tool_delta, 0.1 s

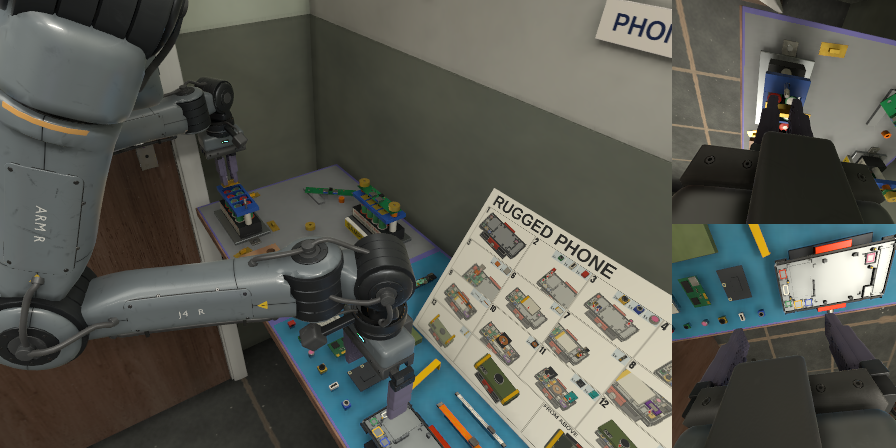R 46 571 389, 0 100 0, 51 0 -86, 94. L -272 583 967, 0 100 0, 86 0 51, 15. Base. Camera 1497, -1 60 80, 100 2 0

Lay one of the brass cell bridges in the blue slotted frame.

R500500500 L500500503500500500496 B500500500
